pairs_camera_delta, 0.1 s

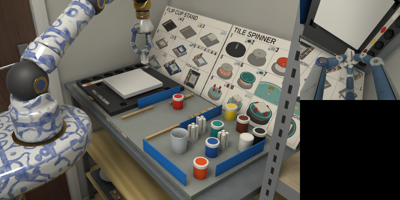R -27 -217 1388, 3 88 47, -61 -36 71, 22, tips 0 -18 145, 17 10 146, -17 10 146. Base. Camera 644, -3 -87 -49

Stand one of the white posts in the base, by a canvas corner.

position x=-23 y=+2 z=+38 rotation rx=+0.5 ry=+1.7 rz=+1.1 grip=-15 thumb thumb_x=+0 thumb_y=+18 thumb_z=-9 index index_x=-26 index_y=-14 index_z=-16 middle middle_x=+25 middle_y=-14 middle_z=-16 | base forward=+0 left=+0 turn_left=+0.0
